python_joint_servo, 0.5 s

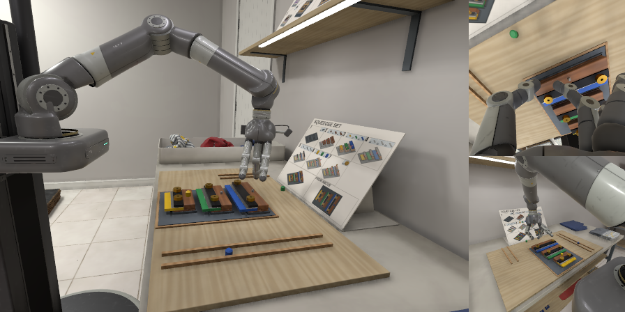R joints -37 53 -53 88 21 74 66, 665 17 98, -3 -5 -100, -37 -93 6, 23, tips 0 -24 176, 30 125 157, 0 22 178, -30 123 159. Torso joints 733. Base. Camera 449 -776 341, 16 96 -23, 99 -16 4
arm.servo_j([-0.643, 0.928, -0.919, 1.534, 0.375, 1.284, 1.155])
arm.gripper.move(0.023)
arm.move_thumb(0.000, -0.024, 0.176)
arm.move_index(0.030, 0.125, 0.157)
arm.move_middle(0.000, 0.022, 0.178)
arm.move_ring(-0.030, 0.123, 0.159)
torso.move(0.733)
base.move(0.000, 0.000, 0.000)

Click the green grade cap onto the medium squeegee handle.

arm.servo_j([-0.479, 1.171, -0.906, 1.008, 0.340, 1.564, 1.424])
arm.move_ring(-0.030, 0.125, 0.156)
